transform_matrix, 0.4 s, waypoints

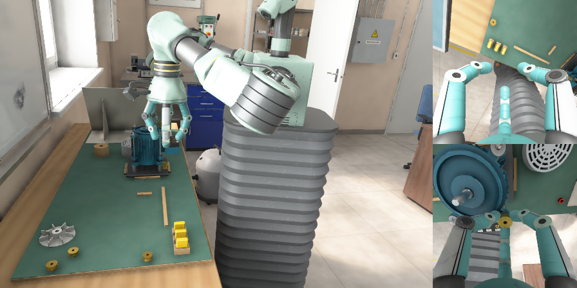R 466 -73 199, 0 0 -100, -33 -94 0, 19, tips 0 -17 146, 15 8 146, -16 9 146. L 328 410 317, 0 0 -100, 94 -34 0, 49, tips 0 32 147, 28 -16 146, -28 -16 147. Base. Camera 177 1104 576, 4 -93 -36, -100 -7 6
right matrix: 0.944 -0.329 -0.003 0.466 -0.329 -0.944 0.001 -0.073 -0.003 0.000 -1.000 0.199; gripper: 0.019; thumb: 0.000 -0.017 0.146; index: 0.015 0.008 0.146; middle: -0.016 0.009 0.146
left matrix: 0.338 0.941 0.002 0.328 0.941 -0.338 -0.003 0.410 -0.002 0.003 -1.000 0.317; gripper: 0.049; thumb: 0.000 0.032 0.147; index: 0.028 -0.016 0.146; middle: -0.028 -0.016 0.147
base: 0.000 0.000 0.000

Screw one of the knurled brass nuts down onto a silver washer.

right matrix: 0.162 -0.987 -0.002 0.465 -0.987 -0.162 0.002 -0.073 -0.003 0.001 -1.000 0.200; gripper: 0.004; thumb: 0.000 -0.006 0.141; index: 0.002 0.002 0.139; middle: -0.004 0.002 0.140
left matrix: 0.338 0.941 0.002 0.328 0.941 -0.338 -0.001 0.410 0.000 0.003 -1.000 0.317; thumb: 0.000 0.032 0.146; middle: -0.028 -0.017 0.146
